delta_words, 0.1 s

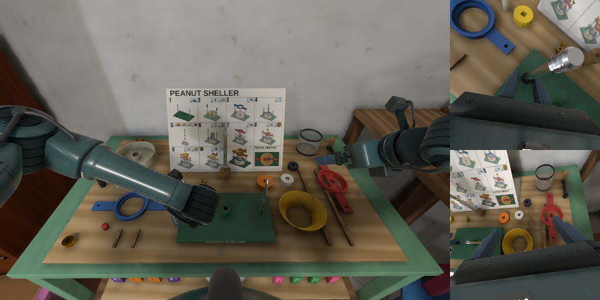R 286 314 346, -13 73 67, 98 0 19, 110. L -102 487 319, -27 82 50, 88 0 48, 30. Base. Head 0 40. Camera 549, 0 64 77, 100 0 0

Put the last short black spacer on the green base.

R right 0 L right 4 up 17 near 11 B500500500 E500500
